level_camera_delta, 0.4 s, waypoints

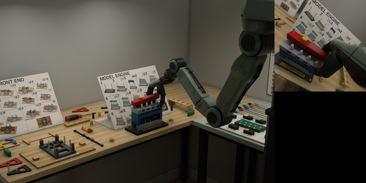R 103 696 2097, -3 100 4, -65 -4 76, 51, tips 20 21 148, 31 91 150, 8 91 150, -13 51 67. Base. Camera 1648, 0 29 96, 100 0 0

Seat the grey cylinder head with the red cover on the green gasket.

R500498500500500500502t500499500i500501500m500501500r500500500 B500500500
